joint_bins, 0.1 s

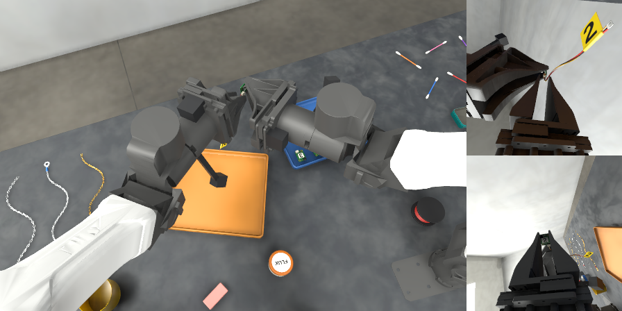R joints 44 -2 140 -39 90 -85, 422 -17 185, 72 68 -15, -18 -4 -98, 17. L joints 35 -7 142 -44 79 10, 398 14 184, 69 -72 -3, 71 69 -17, 16. Camera 68 95 656, 44 -9 -90, -24 -97 -2

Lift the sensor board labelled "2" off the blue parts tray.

128 128 128 128 128 128 41 128 128 128 128 128 128 56
